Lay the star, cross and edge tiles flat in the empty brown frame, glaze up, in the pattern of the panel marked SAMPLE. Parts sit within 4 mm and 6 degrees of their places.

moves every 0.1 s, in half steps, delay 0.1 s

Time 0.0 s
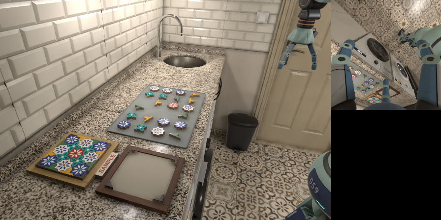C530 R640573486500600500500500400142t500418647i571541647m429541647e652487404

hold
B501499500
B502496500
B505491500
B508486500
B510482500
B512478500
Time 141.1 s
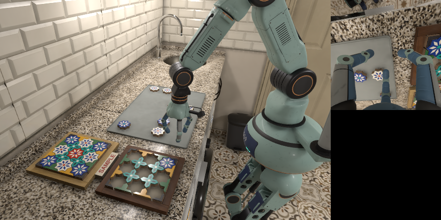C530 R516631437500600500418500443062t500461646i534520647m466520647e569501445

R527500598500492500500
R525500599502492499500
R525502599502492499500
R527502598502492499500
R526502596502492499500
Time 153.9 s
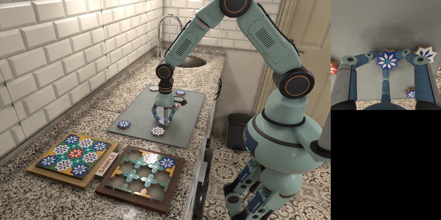C530 R503640471500600501418501442049t500468647i528516646m472516647e557511461

R498464497
R490460478500502500500
R480466454500504500500
R469470428500504500500
R461476409500506500500
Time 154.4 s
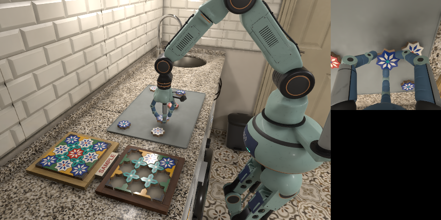C530 R501633466500600501418501443048t500469647i528516646m472516646e560508458

R456484401500506500500
R456492401500504500500
R456498401498504501500
R457502400498506501500
R458504402498506501500
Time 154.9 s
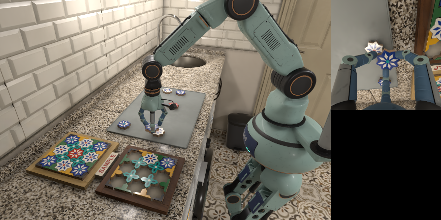C530 R489629441500600501415501447048t500469646i528516646m472516646e556512446

R458506404498504501500
R462512411498504501500
R466516423500506500500
R474514441
R483510459499502503500
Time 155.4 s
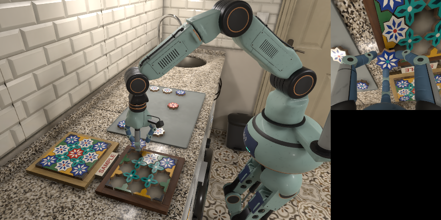C530 R478631416501600501412501452048t500469646i528516646m472516646e549523434

R491508480m510493496
R496508493
R500506500
R501502502
hold
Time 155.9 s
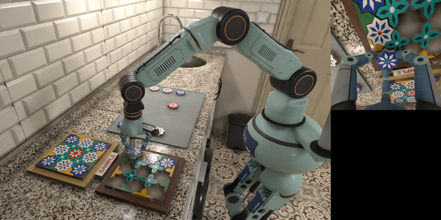C530 R475634411500600501412500452048t500469647i528516646m472516646e547527431

hold
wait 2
R501502502
R501504502
R500506500
R500508500
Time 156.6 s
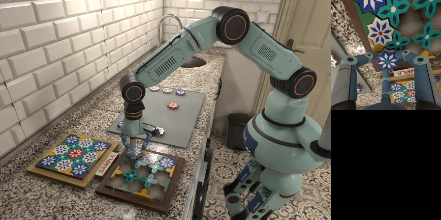C530 R476634411500600501412500452048t500469647i528516646m472516646e547527431

R500508500
R500506500
hold
hold
hold
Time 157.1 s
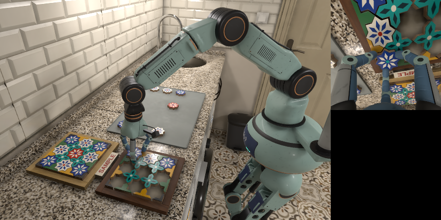C530 R475636411500600501412500452048t500469647i528516646m472516646e546527431

Rt500504499i495497499m505496499
Rt500501500i499500500m501500500
Rt500498500i502501500m498501500
Rt500497500i503501500m498502500
hold
Rt500498500i501500500m499500500
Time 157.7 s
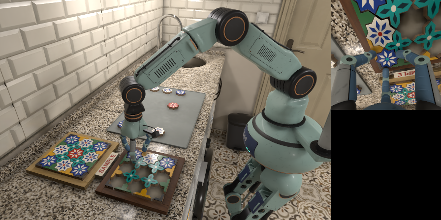C530 R475636411500600501412500452053t500466647i530517646m470517647e546527431

Rm499500500
hold
hold
Ri500501500
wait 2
R500494500t500497500i503502500m497502500
R500486504i503501500
R504486523t500497500
R511492549
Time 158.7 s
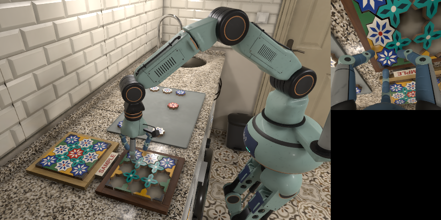C530 R476634411500600501412500452060t500462647i532519647m467519647e547527431

R515494577
R520492597
R521492606
R522494605
R523496607
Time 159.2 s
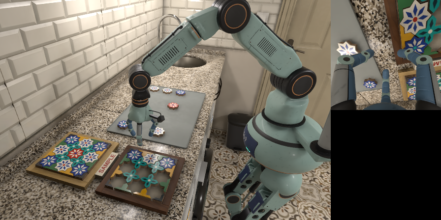C530 R480632432499600500412500452062t500461647i533519647m466519647e550519442

R522496605
R522496605501498497500
R522496605
R522498605
R523498607
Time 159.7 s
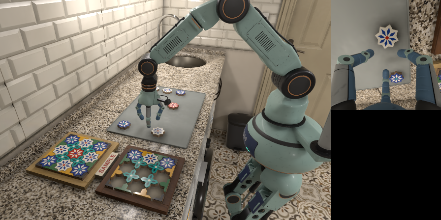C530 R486631460500600500413500452062t500461647i533519647m466519647e554514455

R522500605
R521500603
R523500607
R523500607
R522502605
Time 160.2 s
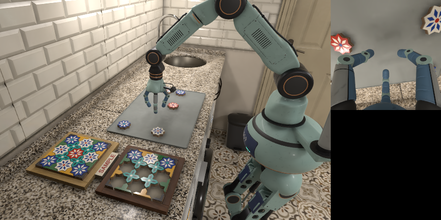C530 R493631489500600500412500452062t500461647i533519647m466519647e557513469

R521502603500498500500
R521502603
R523504607
R522504605
R522504605
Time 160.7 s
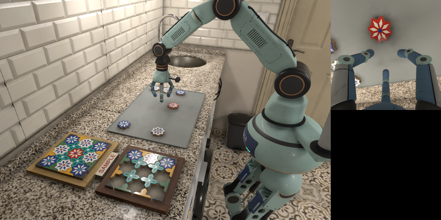C530 R499632517500600500413500451062t500461647i533519647m466519647e559517483

R524506604
R521506603
R519508596
R518510582503498501500
R514508564
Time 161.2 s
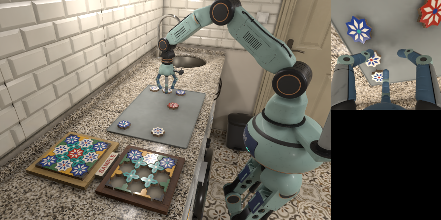C530 R505633545500600500413500451062t500461647i533519647m466519647e561525498

R510504545
R505506520
R501508506500500500500
hold
hold
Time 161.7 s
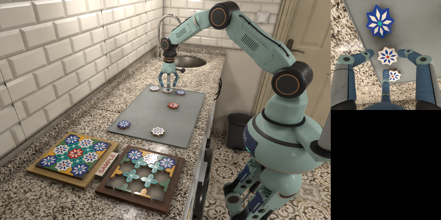C530 R508635556500600501413500450062t500461647i533519647m466519647e561529503

hold
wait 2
R499510498500502500500
R499520498
R499524498
R500522500
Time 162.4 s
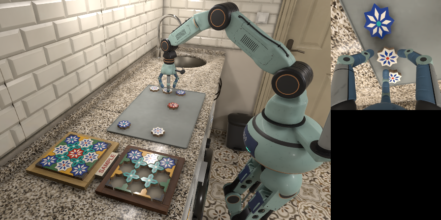C530 R508637555500600500413500451062t500461647i533519647m466519647e561530503

R500514500
hold
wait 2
Rt500512500i490494500m510494500
hold
Rt500513500i490494500m511494500
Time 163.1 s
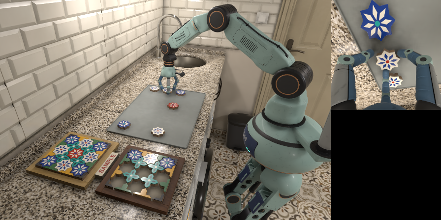C530 R508640555500600501413500451058t500463647i532518647m468519647e560532504

Rt500502499i498499499m503499499
Rt500505497i493496497m507496497
Rt500508496i488493495m511493495
R500498500t500509496
R500480500t500509497m511493496
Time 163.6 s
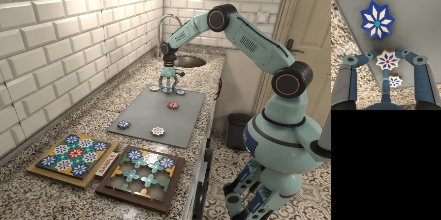C530 R508640555500600501413500451048t500469647i528516647m472517647e560532504

R500462496
R499462475
R498468450
R498474422
R496480403
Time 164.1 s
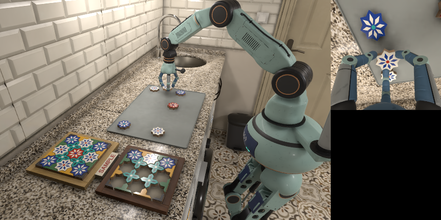C530 R508633550500600501413500451048t500469646i528516647m472516647e562525500

R496488394
R497492393
R497494393
R497494393
R497496395
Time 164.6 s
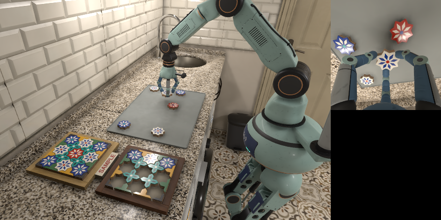C530 R507630522500600501413500451048t500469646i528516647m472516647e563513484

R496496394
R497498395500502500500
R497498393
R497498395
R496498394497500499500
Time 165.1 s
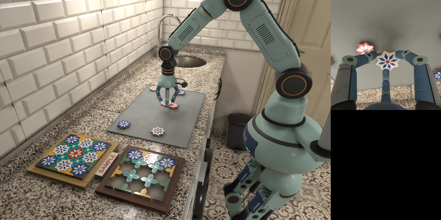C530 R505629494500600502412501452048t500469646i528516647m472516647e564507470

R496498394
R497498393
R497500393
R497500395
R497500395
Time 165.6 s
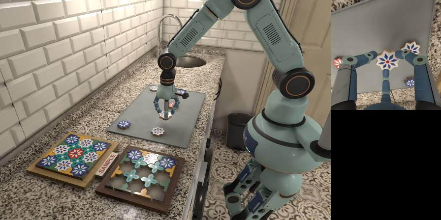C530 R504629465500600501412501452048t500469646i528516647m472516647e564504457

R498500394
R497502395500502500500
R497502393
R496502391
R497504395
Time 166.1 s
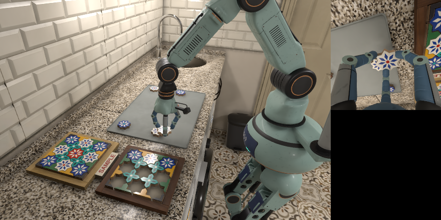C530 R503629436500600502412501453048t500469646i528516647m472516647e564505444

R497504395
R497504395
R497506393
R497506395
R498508402498502501500
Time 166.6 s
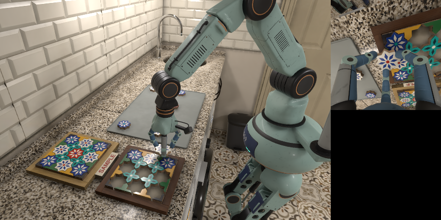C530 R502630407500600501412501453048t500469646i528516647m472516647e562510430

R499508415
R498508437
R498508457
R498508478
R500508493
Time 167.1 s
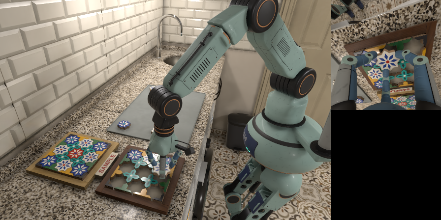C530 R501633387500600501412501453048t500469646i528516647m472516647e560516420

hold
hold
hold
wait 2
R500502500
R500506500
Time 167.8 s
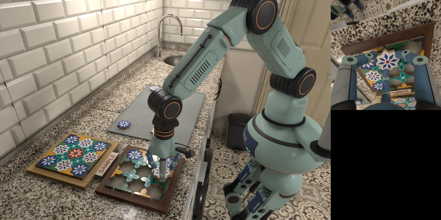C530 R501634386500600501412500453048t500469646i528516647m472516647e559517419

R500508500
R500506500
R501506502
R501506502t500508498i488493495m511492495
R500504500
